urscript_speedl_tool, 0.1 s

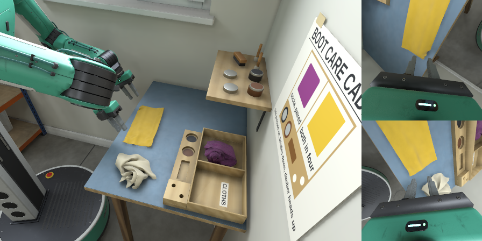R -210 643 655, 51 84 -17, 77 -54 -34, 30. L -197 642 895, 53 84 -12, -85 53 -3, 30. Base. Camera 731, 5 66 75, 100 -7 0

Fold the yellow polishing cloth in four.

speedl(in_tool([0.017, 0.066, 0.027, 0.23, -0.12, 0.41]), a=5) # right
rq_move(186) # right
speedl(in_tool([0.054, 0.007, 0.000, -0.17, -0.02, -0.50]), a=5) # left
rq_move(186) # left
set_base([0.000, 0.000, 0.00])
